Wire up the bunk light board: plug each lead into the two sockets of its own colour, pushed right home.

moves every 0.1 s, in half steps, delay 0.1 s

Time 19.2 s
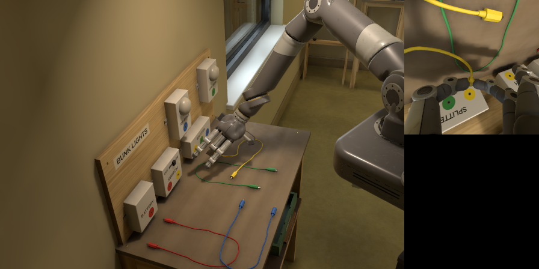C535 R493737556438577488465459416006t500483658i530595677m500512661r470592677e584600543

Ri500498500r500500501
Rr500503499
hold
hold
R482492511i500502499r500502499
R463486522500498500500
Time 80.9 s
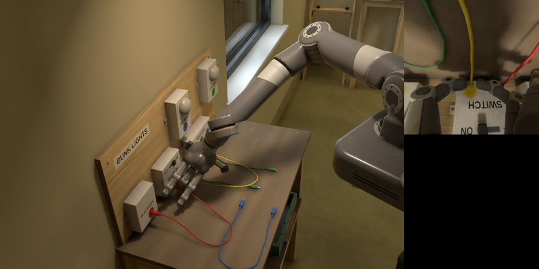C535 R468740524448584513466494406015t500480658i530624657m500518660r470624657e582628546

Rt500503500m500495500
Rt500502498i500499501m500495497r500499501
Rt500509494i500494505m500484490r500495504
Rt500516489i500493506m500474482r500493506
Rt500517489i500492506m500473481r500492506
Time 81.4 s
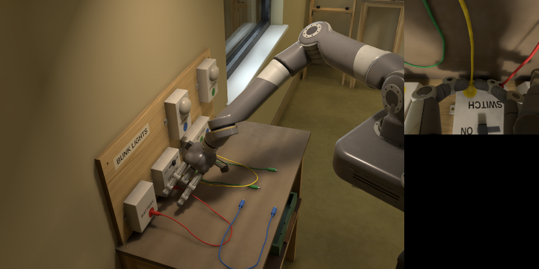C535 R468740524448584513466494406008t500482657i530621660m500514659r470622659e581628546

Rt500518489i500492506m500472481r500492506
Ri500492506r500492506
Ri500492505r500492505
Ri500492505r500492505
Ri500492505r500492505
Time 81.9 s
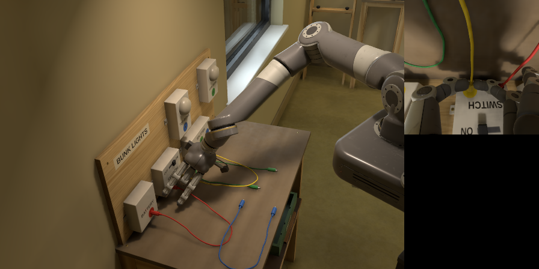C535 R468740524448584513466494406007t500483657i530609669m500513659r470609668e581628546

Ri500492505r500492505
Ri500492504r500492504
Ri500493504r500491504
R500498502
R498496502i500496502
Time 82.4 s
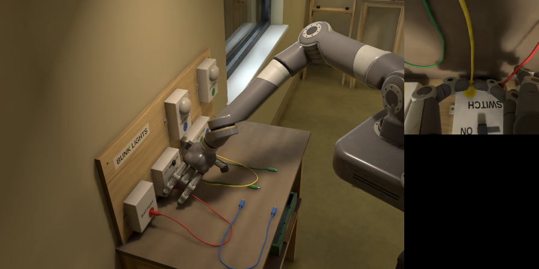C535 R468740524448584513466494406007t500483657i530598675m500513659r470602672e581628546

R493496505500500500500e500502500
R487498506e498508498
R483498509e493504497
R480498511
R478496512
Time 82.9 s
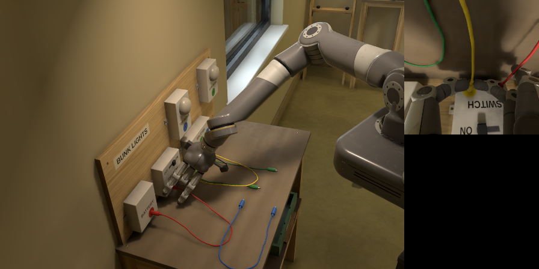C535 R467740524448584513467494406007t500484656i530594677m500513658r470602672e581629545

R476496512r500494503
hold
hold
Rr500494504
hold
